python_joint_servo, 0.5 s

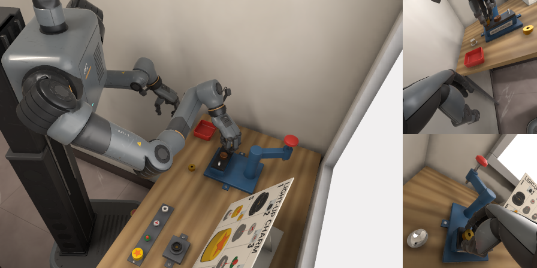R joints 48 8 -66 79 14 -108 118, 555 32 78, 0 0 -100, 64 -77 0, 22, tips 17 26 124, 25 65 125, 6 63 125, -13 40 66. L joints -42 12 -20 141 -7 -67 15, 314 237 44, -10 -1 -99, -99 -5 10, 40, tips 17 -18 123, 26 -75 124, 6 -75 125, -13 -40 67. Torso joints 727. Base. Camera 386 -759 932, 6 70 -71, 100 -2 6
right.servo_j([0.842, 0.135, -1.155, 1.376, 0.250, -1.892, 2.053])
right.gripper.move(0.022)
right.move_thumb(0.017, 0.026, 0.124)
right.move_index(0.025, 0.065, 0.125)
right.move_middle(0.006, 0.063, 0.125)
right.move_ring(-0.013, 0.040, 0.066)
left.servo_j([-0.740, 0.216, -0.345, 2.459, -0.130, -1.178, 0.268])
left.gripper.move(0.040)
left.move_thumb(0.017, -0.018, 0.123)
left.move_index(0.026, -0.075, 0.124)
left.move_middle(0.006, -0.075, 0.125)
left.move_ring(-0.013, -0.040, 0.067)
torso.move(0.727)
base.move(0.000, 0.000, 0.000)

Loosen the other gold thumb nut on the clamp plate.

right.servo_j([0.864, 0.578, -1.309, 1.774, 0.349, -1.195, 1.291])
right.gripper.move(0.002)
right.move_thumb(0.020, 0.053, 0.115)
right.move_index(0.024, 0.052, 0.120)
right.move_middle(0.006, 0.051, 0.119)
right.move_ring(-0.013, 0.040, 0.061)
left.servo_j([-0.742, 0.216, -0.343, 2.456, -0.128, -1.173, 0.268])
left.gripper.move(0.041)
left.move_ring(-0.013, -0.040, 0.066)
torso.move(0.728)
